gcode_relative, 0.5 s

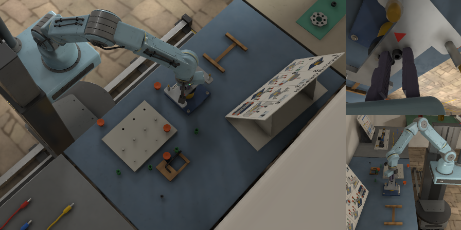R 291 -492 904, 0 1 -100, -78 62 1, 17. Base. Camera -267 -945 2387, 28 25 -93, 70 -72 2

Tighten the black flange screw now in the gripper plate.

G91 G1 X-1.2 Y-6.2 Z0.6 A-0.5 B-0.4 C45.9 S17.0
